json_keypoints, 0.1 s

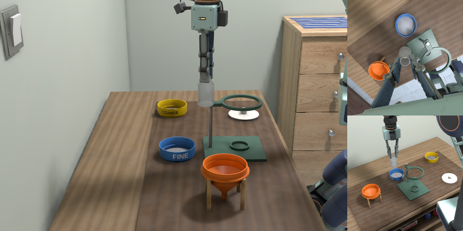R 456 315 282, 0 1 -100, 0 -100 -1, 25. Base. Camera 178 1444 637, 29 -88 -38, -95 -31 -2
{"arm": {"points": [455.4, 313.7, 402.4, 455.7, 337.3, 282.6, 455.6, 292.2, 282.2]}, "base": [0.0, 0.0, 0.000]}

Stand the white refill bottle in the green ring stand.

{"arm": {"points": [426.5, 275.0, 417.4, 426.7, 293.3, 297.4, 426.9, 255.8, 297.5]}}
